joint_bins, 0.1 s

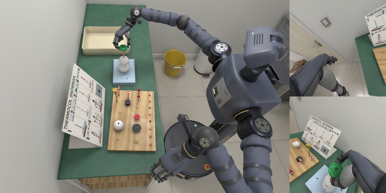R joints 80 70 -69 69 113 -67 -14, 594 -448 254, -5 36 -93, 97 25 4, 47, tips 15 14 124, 24 76 125, 7 77 125, -10 42 56, -22 42 51. L joints 95 68 -64 124 72 -105 70, 462 316 349, 0 0 -100, -92 -38 0, 96, tips 15 12 123, 21 -106 124, 4 -106 125, -13 -107 122, -28 -104 102. Torso joints 690. Base. Camera 619 469 1090, -12 -53 -84, -99 11 7

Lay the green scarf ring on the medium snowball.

126 128 128 128 128 130 127 86 128 128 128 128 128 128 128 128 128 128 128 128 128 128 128 128 128 128 128 128 128 128 255 128 128 128 128 128 128 128 128 128 128 128 128 128 128 128 128 128 128 128
